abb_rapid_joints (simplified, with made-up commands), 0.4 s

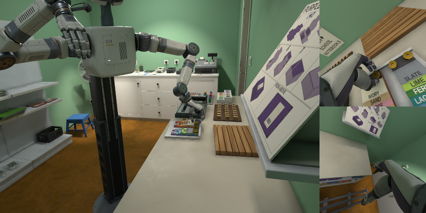R joints 73 72 -36 124 -101 99 -136, 456 -326 524, 0 0 -100, 100 0 0, 96, tips 15 -12 123, 21 106 124, 4 106 125, -13 107 122, -28 104 102. L joints 62 67 -120 115 9 -66 129, 391 373 61, 0 -1 -100, -77 -63 1, 30, tips 15 -24 124, 24 -69 125, 6 -69 125, -10 -40 66, -22 -39 59. Torso joints 915. Base. Camera 1233 -605 559, -74 60 -29, 64 77 -5
T_ROB_R: MoveAbsJ [73.2,72.2,-36.5,123.9,-101.4,98.8,-136.4], v10, fine, tool0;
T_ROB_R: g_MoveTo 96.0;
T_ROB_R: Set_thumb [15.0,-12.0,123.1];
T_ROB_R: Set_index [21.1,105.6,124.2];
T_ROB_R: Set_middle [4.0,106.3,125.3];
T_ROB_R: Set_ring [-12.5,106.7,121.6];
T_ROB_R: Set_little [-28.1,104.4,102.2];
T_ROB_L: MoveAbsJ [62.5,66.7,-119.6,114.9,9.3,-66.5,128.7], v10, fine, tool0;
T_ROB_L: g_MoveTo 30.1;
T_ROB_L: Set_thumb [15.1,-23.9,124.3];
T_ROB_L: Set_index [24.2,-68.9,125.3];
T_ROB_L: Set_middle [6.0,-69.2,125.1];
T_ROB_L: Set_ring [-10.1,-39.9,66.1];
T_ROB_L: Set_little [-21.7,-39.0,59.2];
Set_torso [914.6];
Set_base [0.0,0.0,0.0];

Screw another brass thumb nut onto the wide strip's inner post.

T_ROB_L: MoveAbsJ [56.7,54.6,-104.1,103.7,42.3,-91.3,160.1], v200, fine, tool0;
T_ROB_L: g_MoveTo 29.6;
T_ROB_L: Set_thumb [14.4,-24.7,124.3];
T_ROB_L: Set_index [24.3,-68.1,125.4];
T_ROB_L: Set_middle [6.0,-69.1,125.1];
T_ROB_L: Set_ring [-10.1,-40.1,65.5];
T_ROB_L: Set_little [-21.6,-39.4,59.0];
Set_base [0.1,-0.2,0.0];
